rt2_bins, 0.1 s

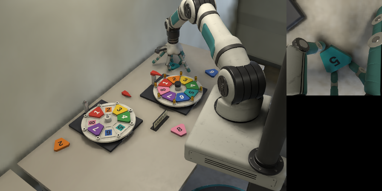R 506 -522 15, 0 0 -100, -7 -100 0, 72, tips 0 -44 147, 110 -35 132, 26 35 147, -26 36 147, -113 -37 129. Base. Camera -21 733 912, 40 -66 -63, -89 -46 -7

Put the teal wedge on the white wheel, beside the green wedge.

0 128 128 128 128 128 128 143 128 130 128 128 128 128 127 127 128 129 127 128 128 128 128 128 128 128
